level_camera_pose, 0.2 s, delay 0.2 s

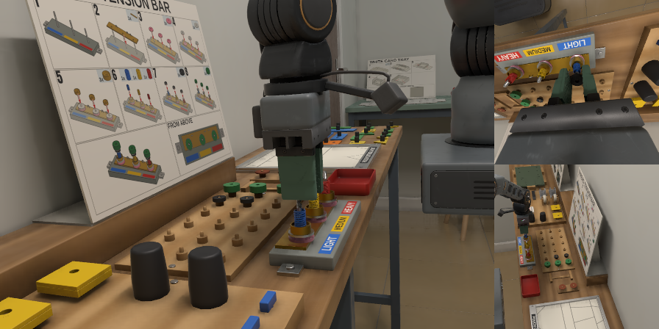R 53 126 499, 1 100 0, -36 1 -93, 21. Camera 202, -1 19 98, 100 8 0
R513532375501600500464501407021

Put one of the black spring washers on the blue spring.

R513536375501600500464501407011
